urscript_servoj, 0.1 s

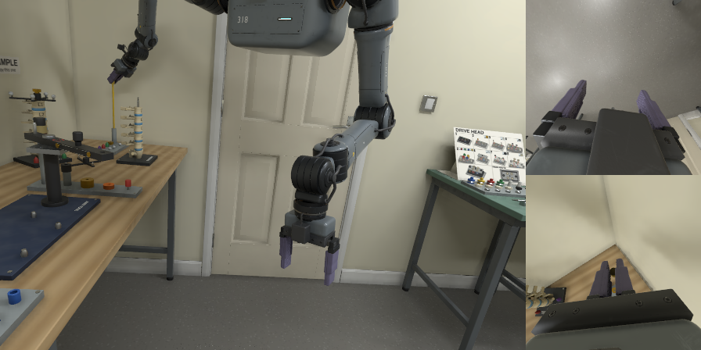R joints 6 109 -121 73 34 -14 -6, -52 -945 1142, 17 -72 -67, -97 -23 0, 13. L joints -26 7 0 106 -1 -80 1, 272 301 841, 0 11 -99, -5 -99 -11, 94. Torso joints 615. Base. Camera 821 511 1213, -81 -51 -29, -56 82 11
servoj([0.1086, 1.8966, -2.1108, 1.2811, 0.5861, -0.2480, -0.1068]) # right
rq_move(219) # right
servoj([-0.4518, 0.1180, 0.0082, 1.8525, -0.0218, -1.4004, 0.0142]) # left
rq_move(0) # left
set_torso([0.615])
set_base([0.000, 0.000, 0.0000])

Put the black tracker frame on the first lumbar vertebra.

servoj([0.0681, 2.0238, -2.0726, 1.3846, 0.6178, -0.2066, -0.1542]) # right
rq_move(255) # right
set_base([0.000, 0.000, -0.0001])
